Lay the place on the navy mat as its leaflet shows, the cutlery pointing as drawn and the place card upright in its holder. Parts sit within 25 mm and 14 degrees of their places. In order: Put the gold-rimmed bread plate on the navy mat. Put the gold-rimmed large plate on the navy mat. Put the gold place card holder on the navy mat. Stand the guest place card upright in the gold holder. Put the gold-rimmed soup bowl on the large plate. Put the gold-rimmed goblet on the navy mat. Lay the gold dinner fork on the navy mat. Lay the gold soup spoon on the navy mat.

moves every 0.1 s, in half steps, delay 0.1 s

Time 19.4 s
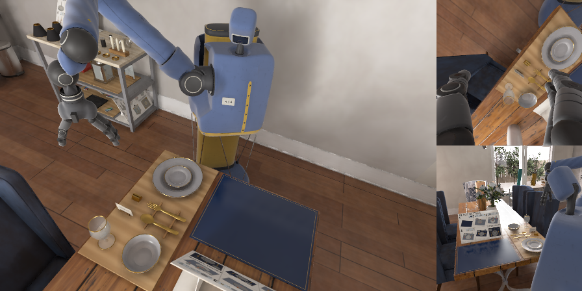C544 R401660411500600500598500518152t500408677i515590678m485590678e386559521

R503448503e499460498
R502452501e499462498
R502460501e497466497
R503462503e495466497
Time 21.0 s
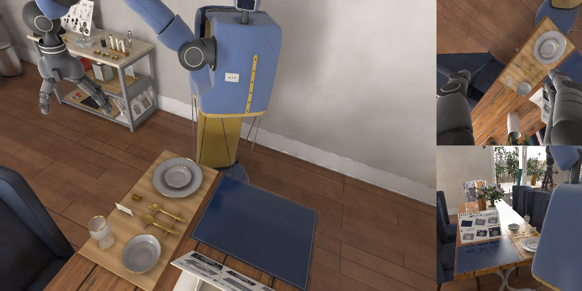C544 R401624411500600500598500518152t500408677i515590678m485590678e387523521

R503454503e497462497
R503456503e495464497
R502458501e495464495
R502456501e497462497
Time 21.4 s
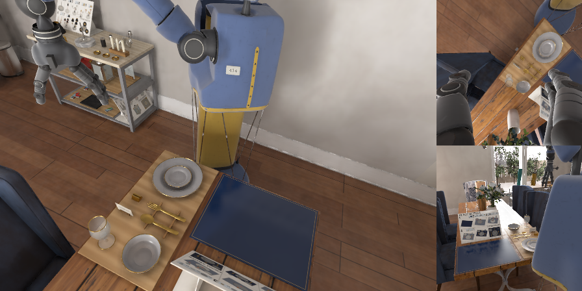C544 R401615411500600500598500518152t500408677i515590678m485590678e387514521

R503456503e497462497
R503454503e495462497
R501456504e495464497
R501454504e497464497
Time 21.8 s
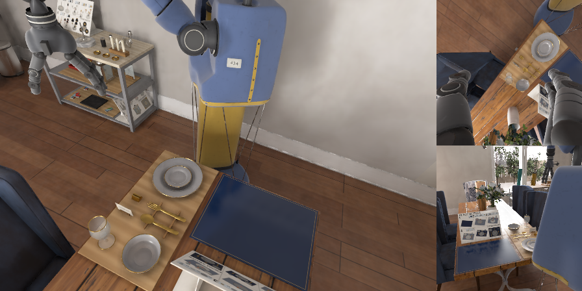C544 R401606411500600500598500518152t500408677i515590678m485590678e387505521

R503458503e497466497
R503460503e495466497
R503458503e495464495
R502456501e495462495
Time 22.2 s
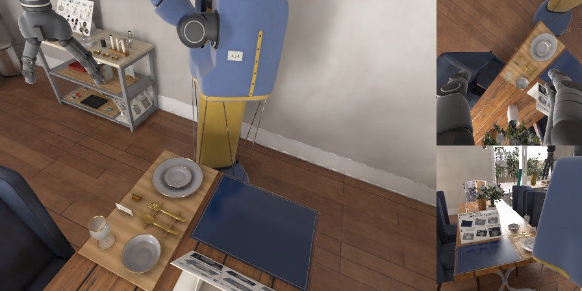C544 R401597411500600500598500518152t500408677i515590678m485590678e387496521

R502454501e497462497
R503456503e497464497
R503456503e495464497
R503458503e495464497
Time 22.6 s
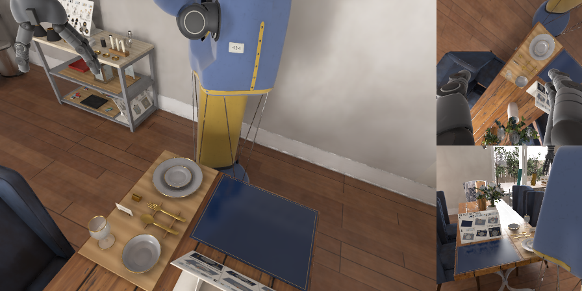C544 R401588411500600500598500518152t500408677i515590678m485590678e387487521

R501456504e497462497
R503456503e495464497
R503458503e495466497
R503458503e495464497
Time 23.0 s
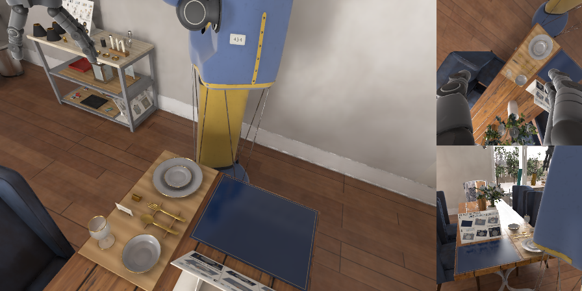C544 R401579411500600500598500518152t500408677i515590678m485590678e387478521

R503460503e493466496
R503466503e490468494
R503474503e493476496
R501480504e495484497
